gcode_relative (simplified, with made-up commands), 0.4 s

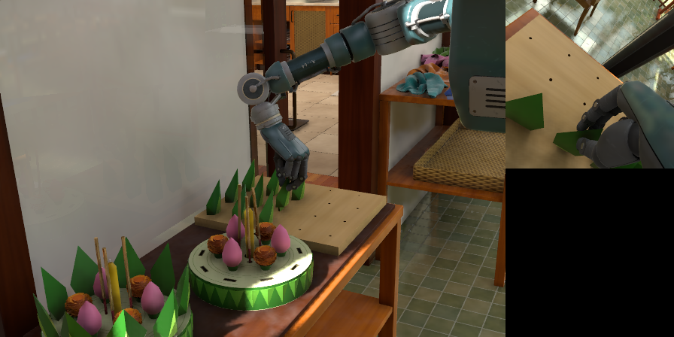R 523 -224 99, 17 0 -99, -99 0 -17, 4, tips 15 36 124, 24 55 126, 7 56 126, -10 40 64, -21 39 58. Base. Camera -67 937 601, 47 -81 -34, -87 -49 -4

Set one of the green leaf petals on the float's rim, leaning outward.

G91 G1 X-1.0 Y17.3 Z74.5 A0.1 B-0.1 C12.0 S0.0
M100 (thumb) 0.9 1.3 -0.4
M100 (index) -0.4 -1.2 -1.0
M100 (middle) 0.0 -0.9 -0.2
M100 (ring) 0.0 0.5 -2.4
M100 (little) -0.9 1.1 -3.0
